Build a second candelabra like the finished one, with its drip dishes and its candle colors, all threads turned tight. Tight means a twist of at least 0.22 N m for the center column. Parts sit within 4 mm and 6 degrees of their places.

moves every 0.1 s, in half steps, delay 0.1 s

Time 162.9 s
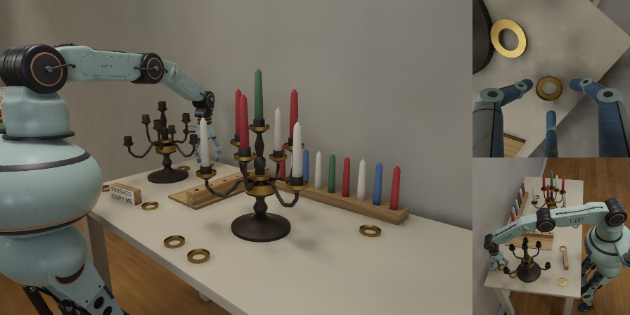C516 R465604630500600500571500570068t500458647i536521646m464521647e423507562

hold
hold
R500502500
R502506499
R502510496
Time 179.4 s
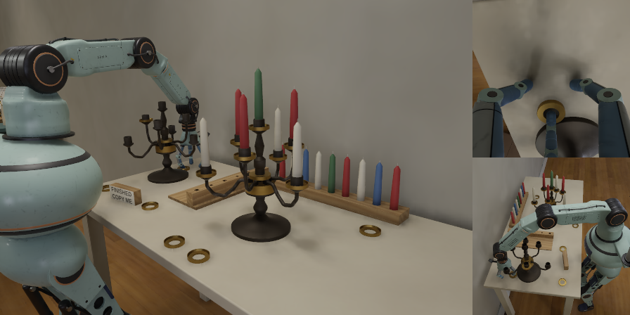C516 R449610627500600500516500401067t500458647i536521646m464521646e417495565

R509500505
R509502505
R508500507
R509500508
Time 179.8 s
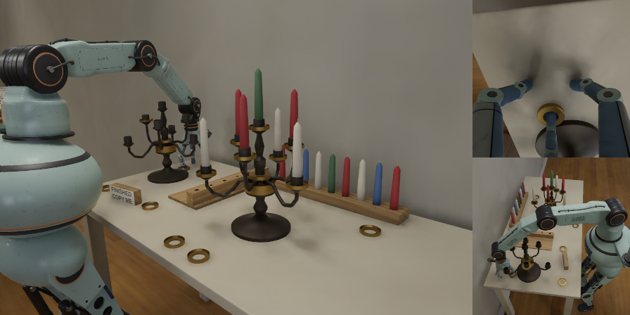C516 R451610628500600500516500401068t500458647i536521646m464521647e418498565

R509500508
R508500507
R508500507
R508500507
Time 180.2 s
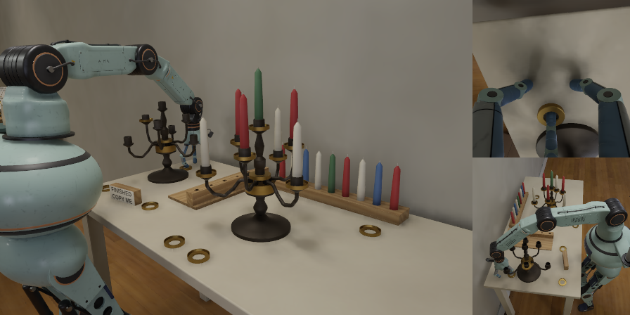C516 R453609630500600500516500401068t500458647i536521646m464521647e419501565

R508500507
R508502507
R511502507
R511500507
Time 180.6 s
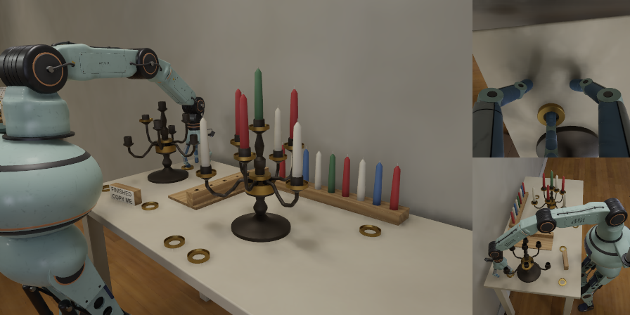C516 R454610631500600500516500401068t500458647i536521646m464521647e419505564

R508500507
R508500507
R508500507
R508500507
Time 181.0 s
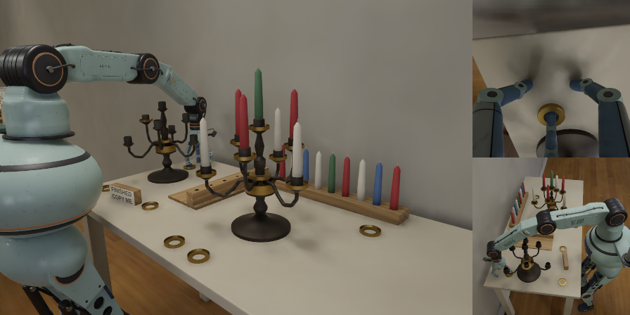C516 R456609633500600500516500401068t500458647i536521646m464521647e419509564

R507500505
hold
hold
hold
